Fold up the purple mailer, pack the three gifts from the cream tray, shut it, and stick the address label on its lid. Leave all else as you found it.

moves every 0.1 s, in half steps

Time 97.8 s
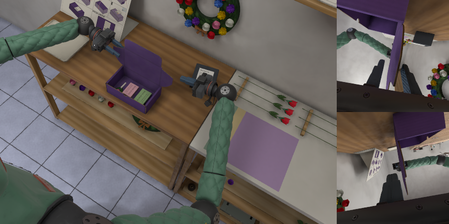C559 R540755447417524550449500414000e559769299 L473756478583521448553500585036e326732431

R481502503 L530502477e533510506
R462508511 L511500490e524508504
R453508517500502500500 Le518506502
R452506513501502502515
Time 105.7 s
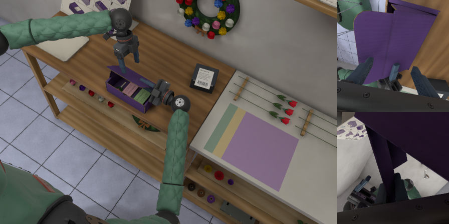C559 R494763446416503555464572441010e526792294 L485747451515594471554517582082e353713445

L504524468517500496493
L488534474533500481500e455512491
L486542480544500474475e440520485
L492542490551500467500e435532478
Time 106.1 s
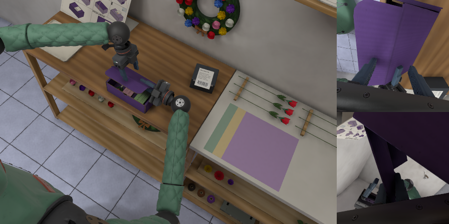C559 R494763446416503555464573442010e526792293 L484753446524597490555495584059e346715444

L500542498554500464485e436538474
L505532503557500462500e443540472
R499494496 L506524508554502464496e452544470
R496500493507498498500 L500524498542502473500e462542472
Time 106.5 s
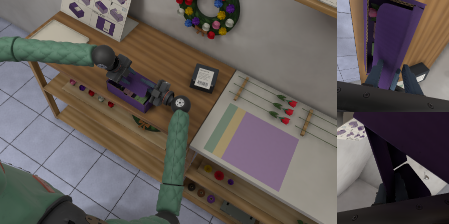C559 R495763446417503555464573442010e526792293 L485760446547584526548451573040e333722438

R493508486519498490500 L496522491527500482496e473536477
R492514484524498487500 L495522486520500486500e480530481
R491516485526498488500 L495522486517500488497
R491516485526496488500 L495524488515500491500
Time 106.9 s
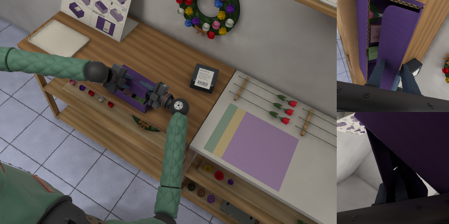C559 R493766444417503556471584453010e523794291 L483765444556574538542435564034e327728434

R493516488524498487500 L496522491512502493500e489538477
R496510491514498493500 L497512495e495532480
R498502493506498499500 L500502498503500497500e500518490
L502498500500500498497
